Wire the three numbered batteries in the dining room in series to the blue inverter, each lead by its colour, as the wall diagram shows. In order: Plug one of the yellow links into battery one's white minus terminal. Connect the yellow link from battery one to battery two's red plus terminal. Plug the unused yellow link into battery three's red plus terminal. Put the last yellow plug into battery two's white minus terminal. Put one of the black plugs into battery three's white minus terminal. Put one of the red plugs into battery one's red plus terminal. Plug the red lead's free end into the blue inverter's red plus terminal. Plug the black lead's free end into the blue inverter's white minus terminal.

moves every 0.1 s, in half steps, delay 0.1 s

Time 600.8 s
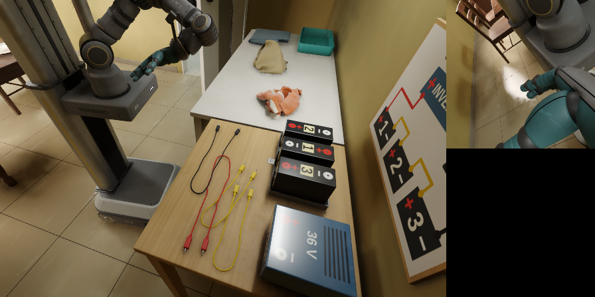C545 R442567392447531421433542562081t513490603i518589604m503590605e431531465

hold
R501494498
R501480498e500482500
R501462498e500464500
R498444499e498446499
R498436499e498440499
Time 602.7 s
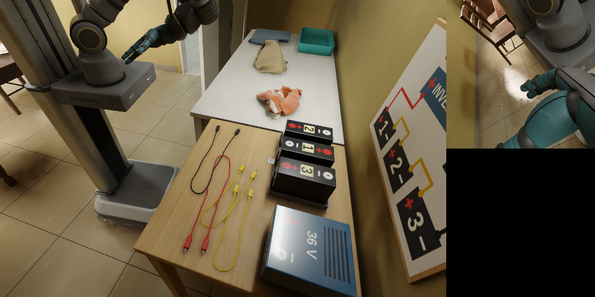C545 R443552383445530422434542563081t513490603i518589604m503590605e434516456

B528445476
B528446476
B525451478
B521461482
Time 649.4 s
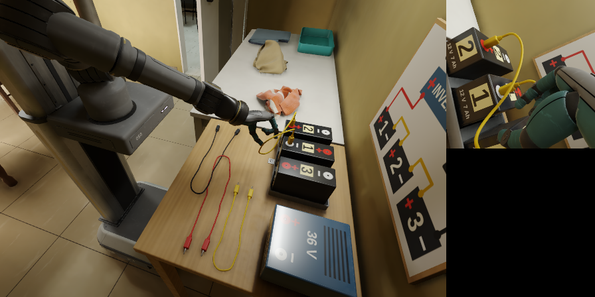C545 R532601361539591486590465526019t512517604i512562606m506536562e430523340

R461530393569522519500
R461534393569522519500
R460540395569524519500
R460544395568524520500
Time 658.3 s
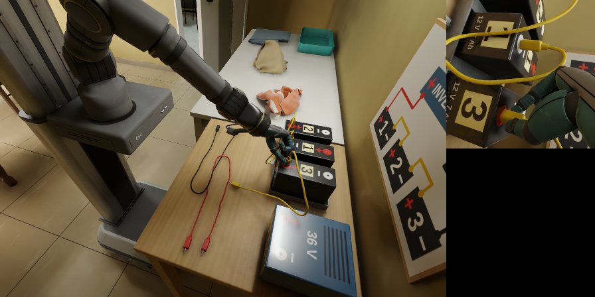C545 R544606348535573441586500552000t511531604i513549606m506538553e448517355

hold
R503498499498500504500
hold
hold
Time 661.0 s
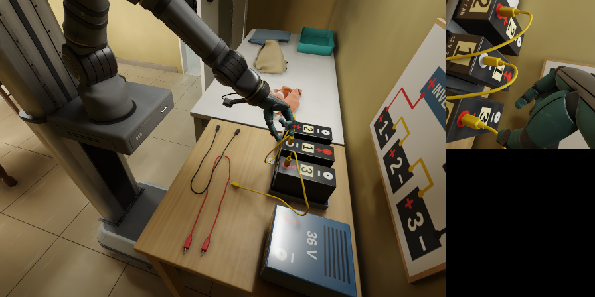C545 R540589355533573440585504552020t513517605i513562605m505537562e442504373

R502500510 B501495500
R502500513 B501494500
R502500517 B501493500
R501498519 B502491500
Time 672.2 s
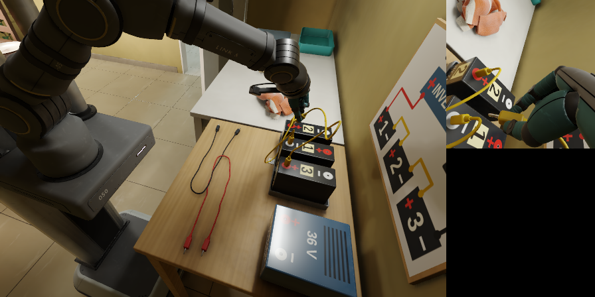C545 R556583370533593485553495584002t512528604i514547605m505538553e454515337

R633500582467490446500
R610528565471492453500t506525489i504476488
R582556546476492460500
R551574523482494470500
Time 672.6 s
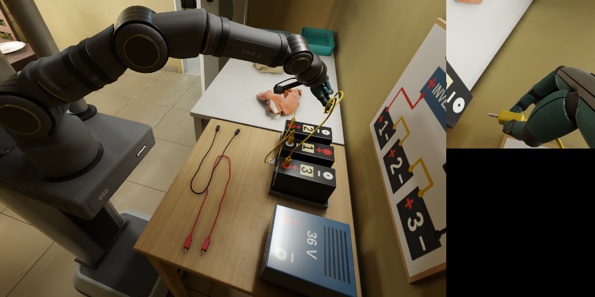C545 R577583382557577472548496588002t512528604i514547605m505538553e464532350

R531582505487496477500
R516572495492498485500
R508558493494498490500
R504536493
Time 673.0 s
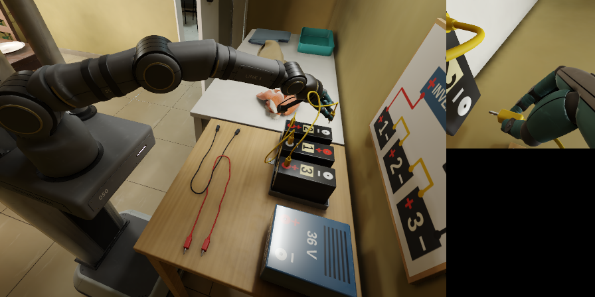C545 R583596383567567468545497589002t514528604i514548605m505538553e468545354

R502516496499500497500
hold
hold
hold
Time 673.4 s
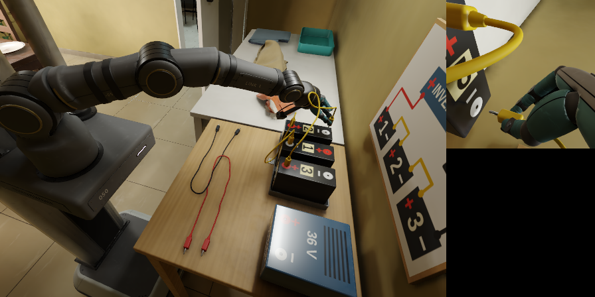C545 R584598383568566468545497589002t515528604i514548605m505538553e468547354

hold
hold
R497498496t502524489
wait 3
R502508496497500510500
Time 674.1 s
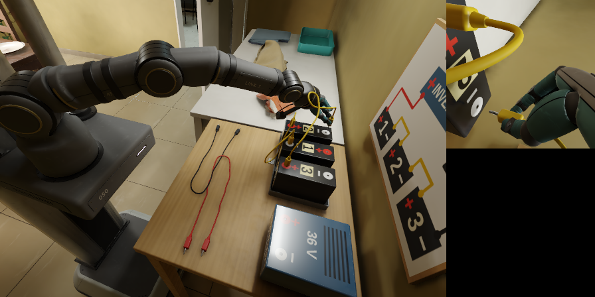C545 R583598383568566468545497589002t515529604i514548605m505538553e468546353

R504516497495500518500
R502520501
R499518502497500510500
R498516499498500504500
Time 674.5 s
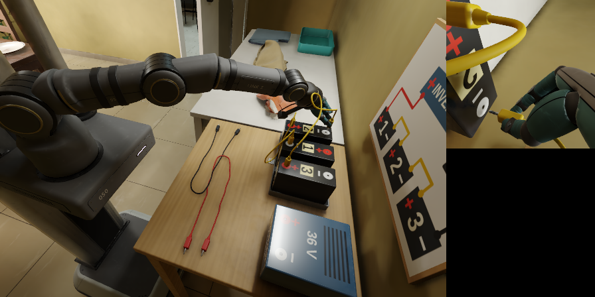C545 R584600383563570467545502589002t515529604i514548605m505538553e469554355

R498514499
R498512499t501524489i505475487
hold
hold
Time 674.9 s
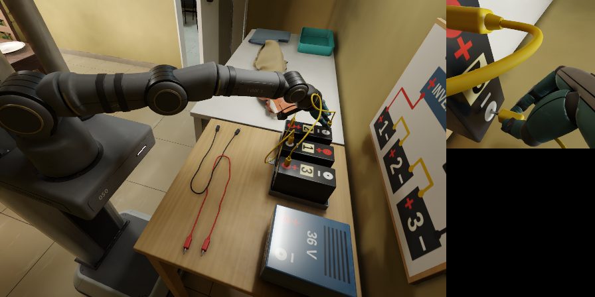C545 R584602383562570466545503589002t514529604i513548605m505538553e469559355

hold
hold
R498508495503500499500t503529485i507469482
R498514495t503531484i507468480
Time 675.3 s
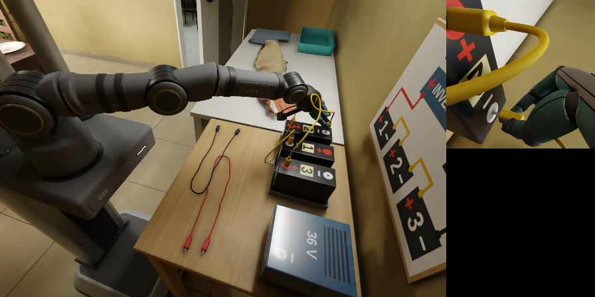C545 R583603383562570466545503589002t514529604i513548605m505538553e469559355

R498522492505500498500
R496528491
R497528489505500498500
R498532487
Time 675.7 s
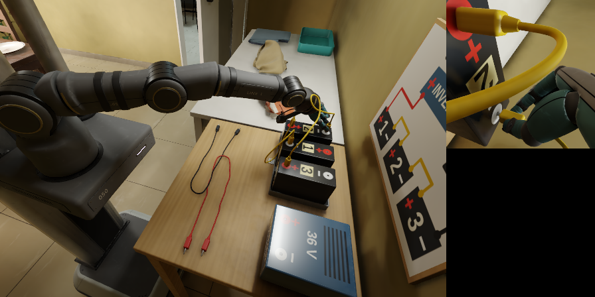C545 R583605383564570468545500589001t513529604i513548605m505538553e469556355

R497534489504500500500
R495528493502500501500
R497516494498500504500
R500504496494500506500
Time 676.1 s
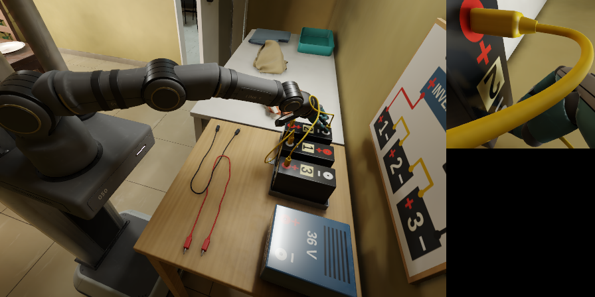C545 R583606383565570470545497589000t511531603i513549606m505538553e469555353

R505498496492500507500
R503496499492500507500
R500498500493500505500
hold
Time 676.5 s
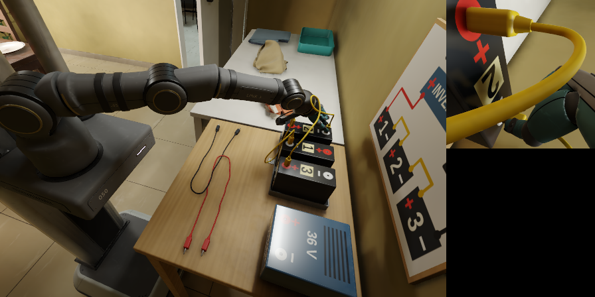C545 R583606383563570467545502589001t512530603i513549606m505538553e469561355

hold
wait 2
R499498497t502524489i505474486
Rt501509497i502490497
R496496498t500499500i500501500e503474504
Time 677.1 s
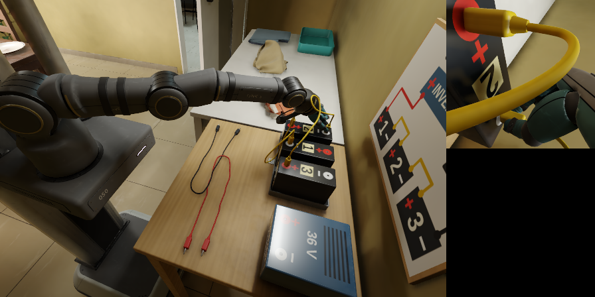C545 R583606383562571466545503589001t512529604i514549606m505538553e469562355

R496492500t500499500
R489484503t500499500i499502500
R483472507504502500500t500498500i499502500
R467456512509504500500t500495500i499506500m500500501
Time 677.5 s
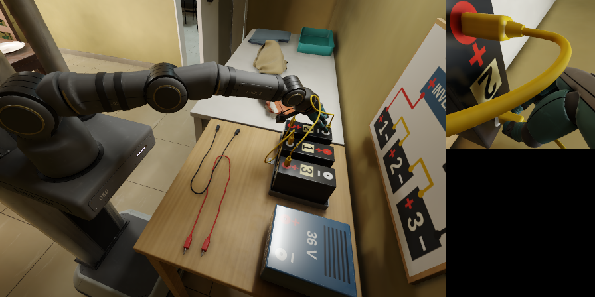C545 R582604384562571466545503589005t512527604i513552606m505538553e468554356

R450444517516506499500t501488500i500510499m500501503
R426442515531510501500t501491500m500500504
R408450512546514502500m500499507
R393466509559518504500m500499505
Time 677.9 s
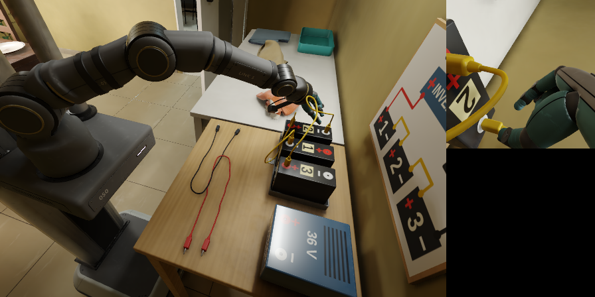C545 R573596387561575474550490586019t513517604i513561605m505538557e464532352

R389476509565520505500m500499504
R389480509568520504500m500499503
R391482505569520503500
R391486505570522505500
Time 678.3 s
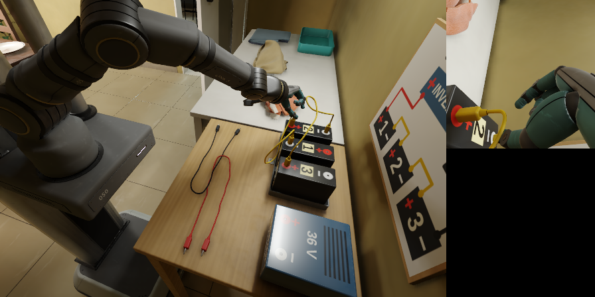C545 R557593389558581492558465574020t513517604i513562605m505536561e460524336

R392492504570522508500t500500501
R391502505569524514500
R390512503567526520500
R389524504563526527500
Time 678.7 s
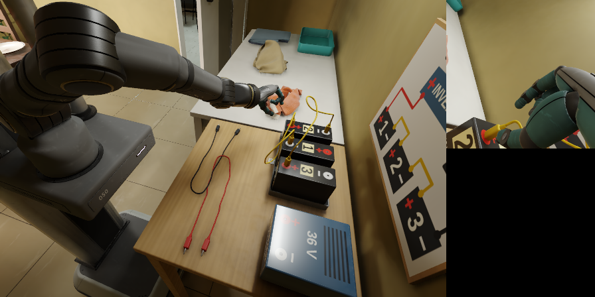C545 R540592391555582517568444548020t513517605i513562605m505536562e457525318

R389534504560526532500e493544437
R389546504557524537500
R392554504555524541500
R393562505552524543500
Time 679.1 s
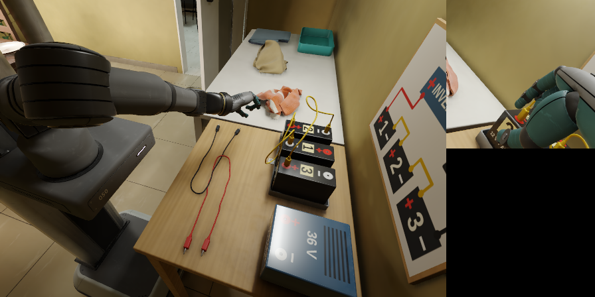C545 R521598392545581537583446518019t513517605i513562605m505536562e455531307

R396566504550522547500
R396570504548522550500e498580461
R398574505547520552500e495592463
R409580513545520551500
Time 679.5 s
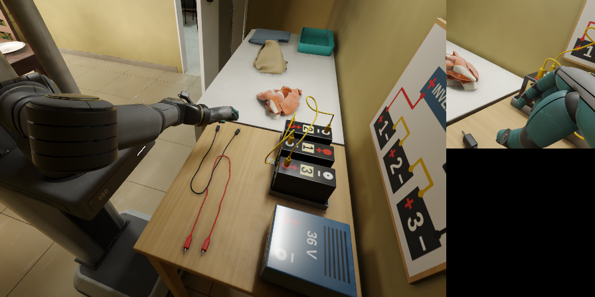C545 R504609394530578555595468493019t513517605i513562605m505536562e455542300

R424586523543518548500
R454578532535514537500
R479564532523510526500
R495538522513506514500
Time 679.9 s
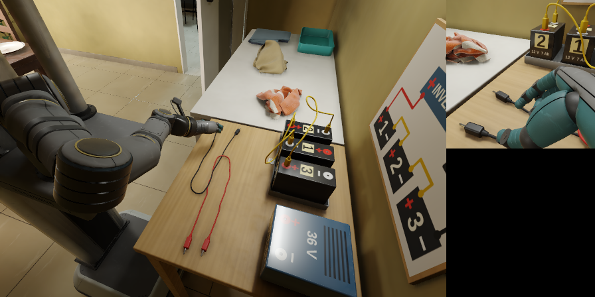C545 R492623399518568571598497479019t513517605i513562605m505536562e456562298

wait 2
R501500498
R501500498
hold
R505506512t500506500i500496501
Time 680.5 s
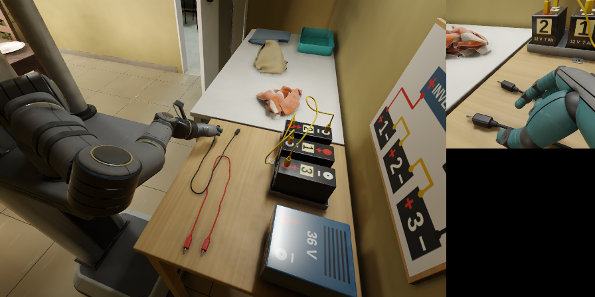C545 R492625400517567572597500477019t513517605i513562605m505536562e456564299

R512520533500498500500
R516530551t500506500i500496500e527536544
R517532554500496500500t500506500i500493500
R512526545t500505500i500493500
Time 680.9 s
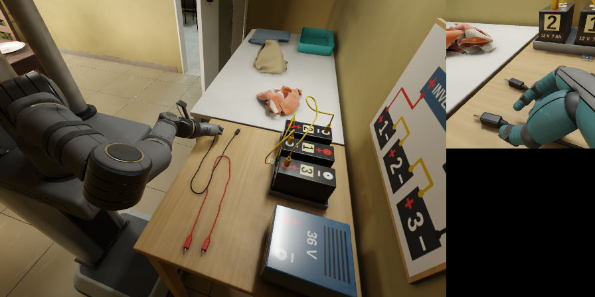C545 R494628406516567573598500478012t513523605i513558606m505536562e459567303

R508520532t500505500i500494500
R506514519t500506500i501493500
R502508508t500505500i501493500
Rt500502499i500497499
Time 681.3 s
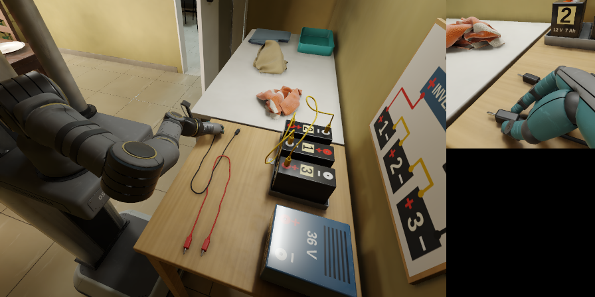C545 R495632411515567573598500479003t513528605i513551606m505536562e462571308

Rt500506497i501493497
Rt500512495i501489495m500500498
Rt500515495i502486495m500500497
Rt500510497i502491497
Rt500506498i501494498m500500497
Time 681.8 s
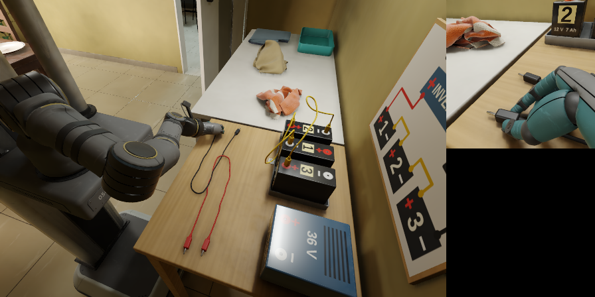C545 R495632411515567573598500479001t513529604i513549606m506536559e462571309

R501496498498500499500t500509497i501491497m500500497
R500474500494498494500t500511497i502488496
R501448498488496489500t500512496m500500497
R509412491479494480500e509432500
R521390477469492472500m500500497
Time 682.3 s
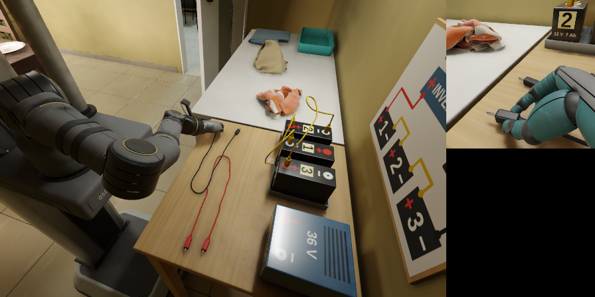C545 R495629411516569571598497480002t513529604i514549606m506536557e462569309

R546382456462490464500
R566386435454486458500
R583394420452486454500e460372469
R593398411450486453500t502512496i501488495m500501499e450382471
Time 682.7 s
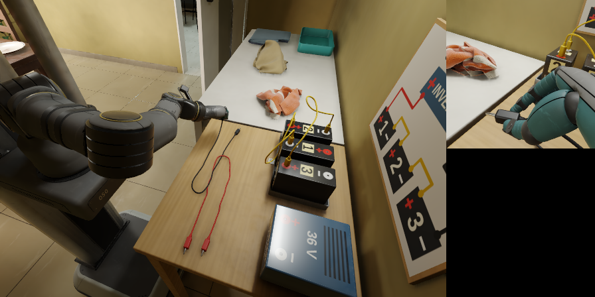C545 R503610403528579555596473490001t512529604i514549606m506536554e460546306

R597404407447486454500t502513496i501487495e443392474
R600408406446484458500t502516494i502484493e440400484
R602416402442482460500t503519493i504482492
R605422400441482466500t503521492i504480491
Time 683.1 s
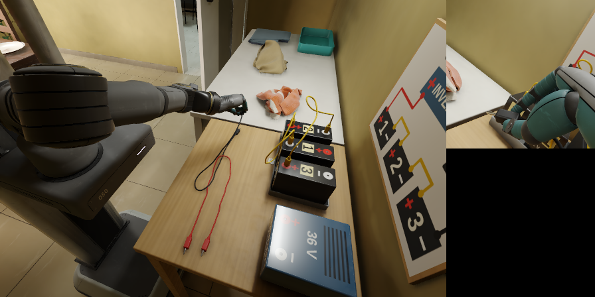C545 R517596390542583537588452506002t513529604i513549605m506537553e453533303

R608434399437482473500t503524490i504478489
R608444399434482479500t503526488i505476487
R607458401432482487500
R606468402430482492500
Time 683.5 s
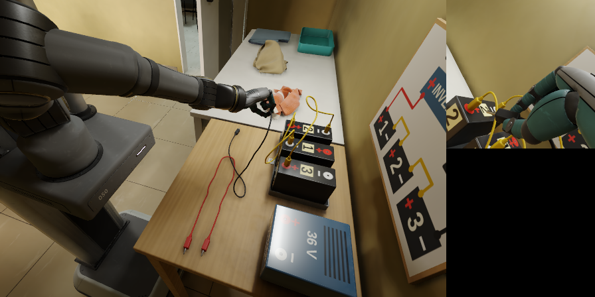C545 R537584371554583509576447537001t513529604i514549605m506537553e444517308

R605478404428484498500
R603484408429484501500
R601492408430484504500
R597500411432486505500
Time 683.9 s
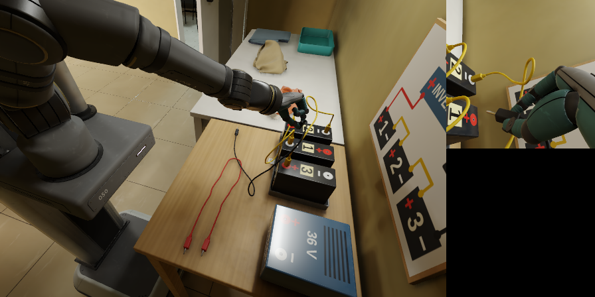C545 R554581354555581482571466562001t513530604i513549605m506537553e448513321

R582522426439488504500
R564548443449490502500
R542570463462492503500
R524578476474496502500
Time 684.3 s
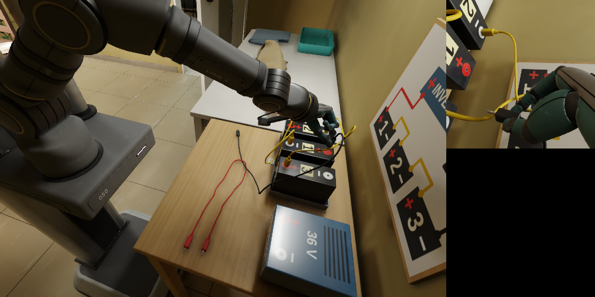C545 R566584343555574462567488574001t513530604i513549605m506537553e454516330

R514570487486498501500t503522491i504478490
R506556492491498500500t502514495i503485494m500501499
R503534495t501511496i502489496
hold
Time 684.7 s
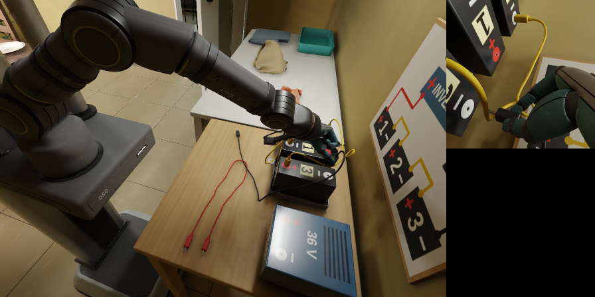C545 R569595340555570455565498576001t514530604i514549605m506538553e459523332

Ri500488495
hold
hold
hold
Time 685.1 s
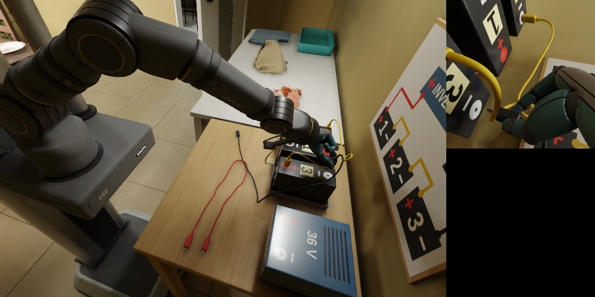C545 R569597340556569454565498576002t514529604i513550605m506538552e460524331

hold
R499476497513500514500
R502452496528500528500
R503432495538500539500e499498506
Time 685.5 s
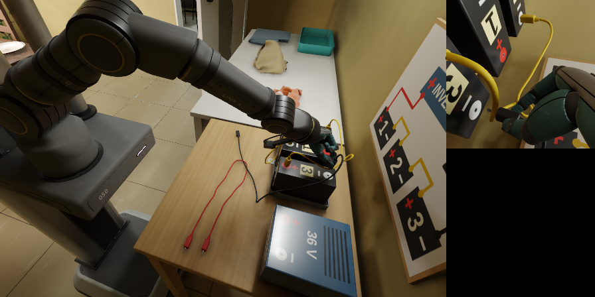C545 R569596340554572456565498576002t514529604i513550605m506538552e460524331

R500424496544500541500e509510505
R500424496546500542500
R499428497544500541500
R497448496531500530500
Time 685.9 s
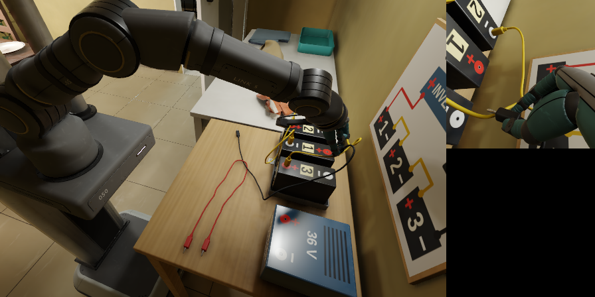C545 R569585340535591476566494575002t514529604i513550605m506538552e461525332

Ri502488496
hold
hold
hold
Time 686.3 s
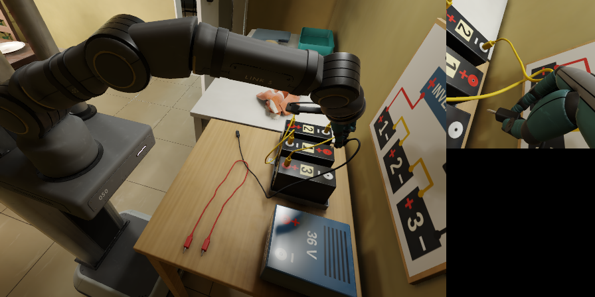C545 R569580340525596486566493574002t514529604i513550605m506538552e464530331

hold
hold
hold
R500500500
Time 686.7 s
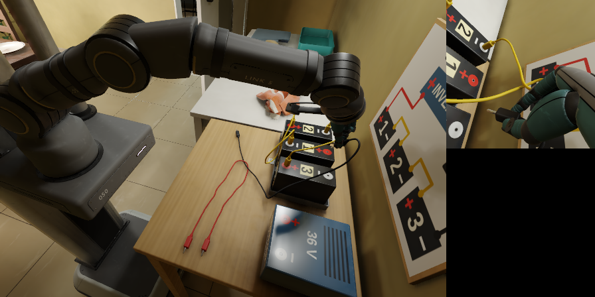C545 R569580340525596486566493575002t514529604i513550605m506538552e464530331

hold
hold
hold
hold
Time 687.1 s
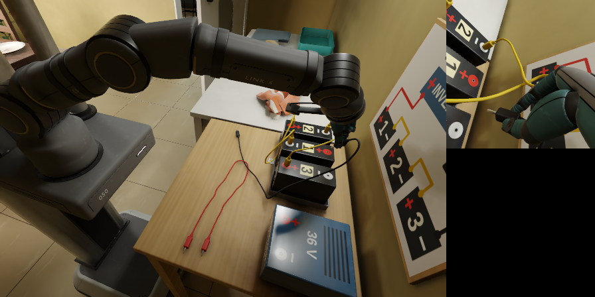C545 R569580340525596486566493575002t514529604i513550605m506538552e464531331

hold
R501512494491500491500
R501528489481500481500
R500548487469500470500
R498562487462498461500
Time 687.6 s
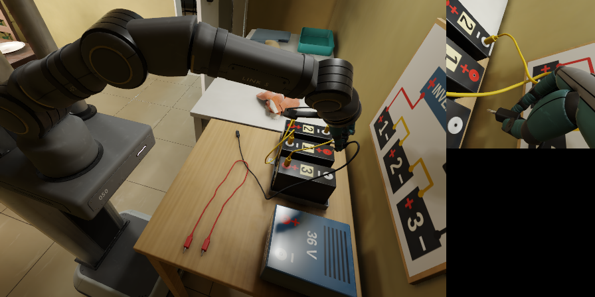C545 R569584338533592478566494575002t514529604i513550605m506538552e462527331

R496568495458498460500
R493568505459500462500
R493556512465500468500
R494542515475500475500
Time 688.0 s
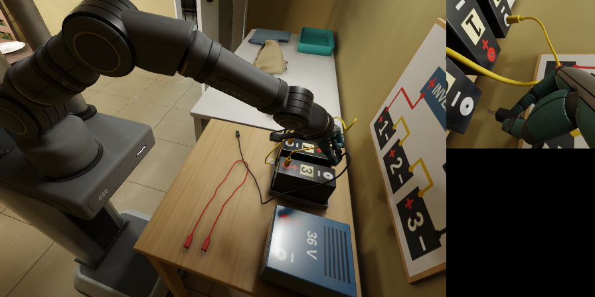C545 R569593338549578461565497576002t514529604i513550605m506538552e460524331

R495524509485500485500
hold
hold
R500500500
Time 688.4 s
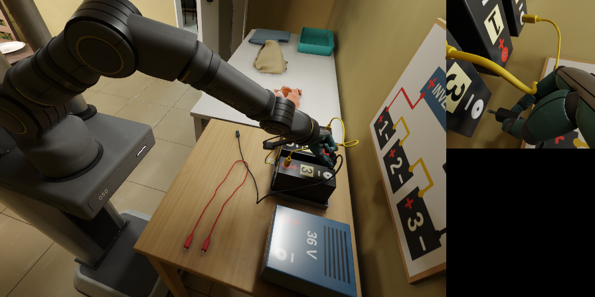C545 R569597339555570455564499576002t514529604i513550605m506538552e460524330

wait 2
R502506496499500502500
R503514495498500504500
R505516496
R502516496
